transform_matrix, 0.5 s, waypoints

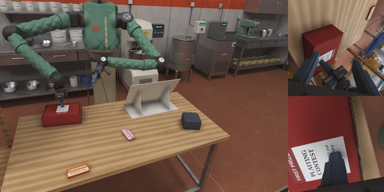R 768 -279 95, 0 0 -100, -100 -9 0, 0. L 658 -59 216, 73 -36 -59, 64 6 76, 61. Base. Camera 1998 67 841, -86 18 -48, 17 98 6
right matrix: 0.087 -0.996 0.001 0.768 -0.996 -0.087 -0.004 -0.279 0.004 0.000 -1.000 0.095; gripper: 0.000
left matrix: 0.242 0.643 0.726 0.658 0.931 0.057 -0.361 -0.059 -0.273 0.764 -0.585 0.216; gripper: 0.061
base: 0.000 0.000 0.000

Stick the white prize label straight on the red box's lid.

right matrix: 0.087 -0.996 -0.004 0.770 -0.996 -0.087 -0.003 -0.282 0.002 0.004 -1.000 0.125; gripper: 0.015
left matrix: 0.242 0.644 0.725 0.660 0.931 0.057 -0.361 -0.059 -0.274 0.763 -0.586 0.215
